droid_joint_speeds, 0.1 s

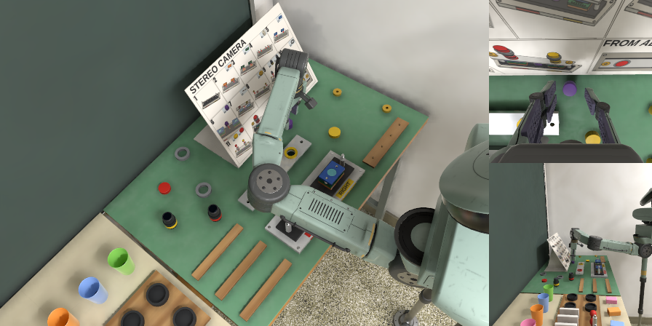R joints -4 101 85 88 85 93 112, 674 -371 871, 10 -3 -99, -28 -96 0, 50. Torso joints 589. Base. Camera 323 447 2007, 30 -45 -84, -91 -40 -11

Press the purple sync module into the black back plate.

[-0.02, -0.07, 0.08, 0.05, 0.07, -0.09, -0.03, 0.58, 0.001, 0.000, 0.000, 0.00]
